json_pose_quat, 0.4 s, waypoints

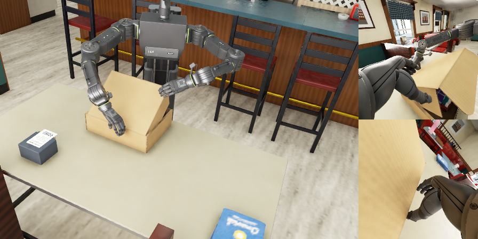R 648 -186 92, 0 0 -100, 51 86 0, 59, tips 12 3 105, 18 75 106, 3 76 105, -10 76 102, -23 76 91. L 536 45 267, -40 -49 -78, -57 80 -20, 70, tips 13 2 104, 18 -80 106, 4 -80 105, -10 -81 102, -23 -79 90. Base. Camera 1856 28 1031, -82 6 -58, 0 100 9
{"right": {"position": [0.648, -0.186, 0.092], "rotation": [0.002, 0.263, 0.965, 0.000], "gripper": 0.059, "thumb": [0.012, 0.003, 0.105], "index": [0.018, 0.075, 0.106], "middle": [0.003, 0.076, 0.105], "ring": [-0.010, 0.076, 0.102], "little": [-0.023, 0.076, 0.091]}, "left": {"position": [0.536, 0.045, 0.267], "rotation": [0.276, 0.256, -0.907, 0.190], "gripper": 0.070, "thumb": [0.013, 0.002, 0.104], "index": [0.018, -0.080, 0.106], "middle": [0.004, -0.080, 0.105], "ring": [-0.010, -0.081, 0.102], "little": [-0.023, -0.079, 0.090]}, "base": [0.000, 0.000, 0.000]}

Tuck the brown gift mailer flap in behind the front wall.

{"right": {"position": [0.648, -0.181, 0.093], "thumb": [0.013, 0.004, 0.105], "middle": [0.003, 0.075, 0.105], "little": [-0.023, 0.077, 0.091]}, "left": {"position": [0.483, 0.016, 0.289], "rotation": [0.222, 0.250, -0.934, 0.128], "little": [-0.024, -0.082, 0.089]}}
